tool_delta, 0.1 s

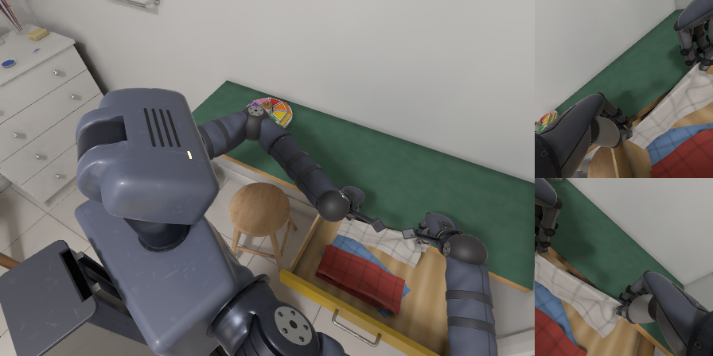R 386 766 357, -3 100 9, 34 -7 94, 0, tips 14 38 125, 21 52 126, 4 50 126, -13 47 122, -28 49 110. L 213 766 434, 9 100 3, -57 7 -82, 0, tips 15 -37 125, 22 -50 126, 4 -49 125, -13 -47 121, -28 -49 109. Base. Camera 1643, -4 80 60, 100 5 0

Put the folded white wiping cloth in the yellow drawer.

R501495511t501516495i499490496m500496498r500501500l500501500 L500504511t502486496i499508497m500502499r500500500l500499500 B500500500
